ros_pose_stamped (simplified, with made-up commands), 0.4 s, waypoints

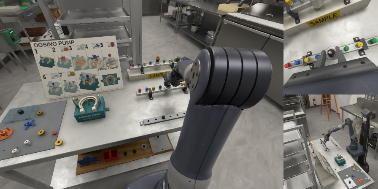R 561 -161 77, 56 -1 -83, -2 -100 0, 34. Base. Camera 21 134 543, 71 -17 -69, -23 -97 0
pose: {position: {x: 0.5611, y: -0.1609, z: 0.0767}, orientation: {x: 0.956, y: -0.007, z: 0.295, w: 0.003}}
gripper: {position: 0.0341}
base: {forward: 0.0000, left: 0.0000, turn_left: 0.000}

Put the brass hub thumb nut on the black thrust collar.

pose: {position: {x: 0.5436, y: -0.1464, z: 0.1116}, orientation: {x: 0.956, y: 0.000, z: 0.295, w: -0.004}}
